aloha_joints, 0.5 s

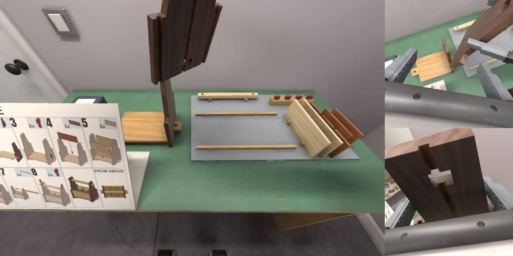R joints 102 43 -67 123 -121 52 55, 450 -1 466, 70 69 -19, 70 -71 -1, 103. L joints 148 40 -89 107 -71 87 39, 379 101 507, 66 -19 -73, -47 -86 -20, 99. Torso joints 469. Base. Head 0 49. Camera 119 0 459, 66 0 -75, 0 -100 0
[2.584, 0.695, -1.554, 1.870, -1.235, 1.519, 0.685, 0.90, 1.787, 0.746, -1.172, 2.155, -2.120, 0.906, 0.953, 0.93, 0.469, 0.000, 0.000, 0.000, 0.000, 0.851]

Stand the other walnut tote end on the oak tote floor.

[2.561, 0.466, -1.454, 1.622, -1.192, 1.508, 0.449, 0.40, 1.777, 0.745, -1.171, 2.158, -2.139, 0.894, 0.953, 0.85, 0.469, 0.000, 0.000, 0.000, 0.000, 0.851]
